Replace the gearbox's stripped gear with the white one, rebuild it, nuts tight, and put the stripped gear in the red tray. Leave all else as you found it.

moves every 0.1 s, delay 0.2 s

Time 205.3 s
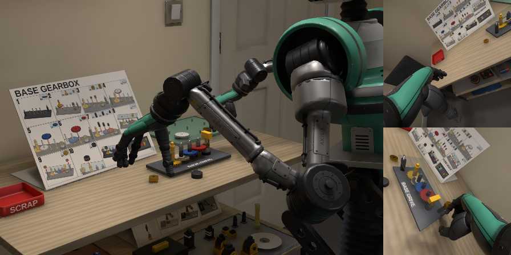C516 R524622671499600500404500527021t515520625i516567624m506544574r490540566l479539559e628563691 L475601525500600500580500440096t515512623i521394624m504394625r487393622l472396602e556599480

R482500500i498508501
R483500491i499510501
R488500483i499510501
R494499477
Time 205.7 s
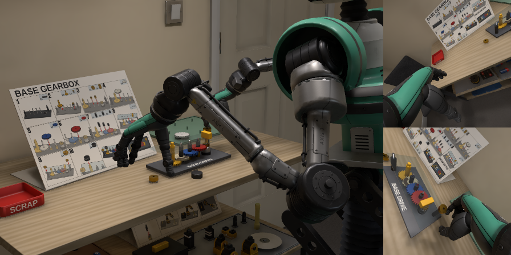C516 R518623674500600500404500529023t515520625i514572625m506544574r490540566l479539559e623563690 L475601526500600500580500440096t515512623i521394624m504394625r487393622l472396602e556599480

R503498479i501499500
R511499485i502495500
R516499494i501494500
R518500502i501492500
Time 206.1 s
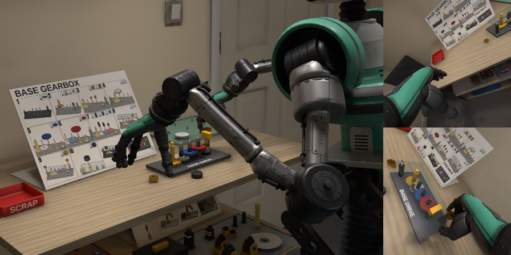C516 R519622665500600500404500527027t515520625i515579626m506544574r490540566l479539559e621565690 L475601525501600500580500440096t515512623i521394624m504394625r487393622l472396602e556599480

R515500510i500493500
R510501516i499494499
R503500519e507494502
R495500519e500493502
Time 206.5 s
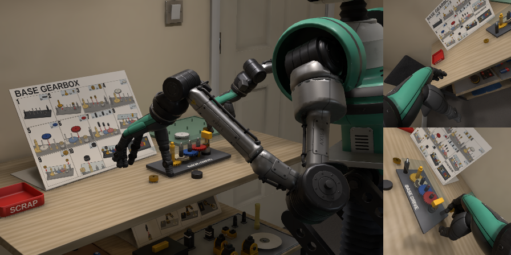C516 R524622667499600500404499527022t515520625i516570625m506544574r490540566l479539559e627564690 L475601525500600500580500440096t515512623i521394624m504394625r487393622l472396602e556599480

R488500515i498504500e493498500
R484500507e487501499
R483500498i499508501
R483500490i499508502
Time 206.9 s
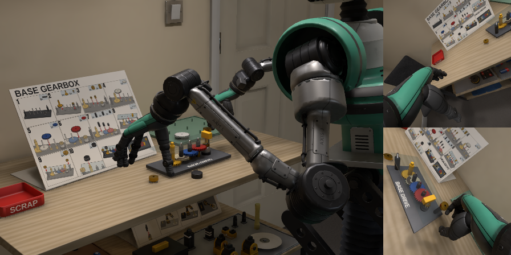C516 R520622674500600500404500528021t515520625i515567624m506544574r490540566l479539559e626562691 L475601525500600500580500440096t515512623i521394624m504394625r487393622l472396602e556599480

R488499483i500508502
R495499478
R504499480
R512500485i501495499
